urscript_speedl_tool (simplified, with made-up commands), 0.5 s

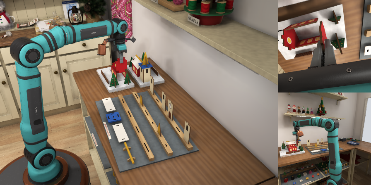R -127 721 1490, 1 100 0, 37 0 -93, 3. Base. Camera 893, -1 54 84, 100 2 0

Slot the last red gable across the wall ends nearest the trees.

speedl(in_tool([-0.002, -0.007, 0.067, -0.01, 0.00, -0.03]), a=5)
rq_move(255)
set_base([0.000, 0.000, 0.000])
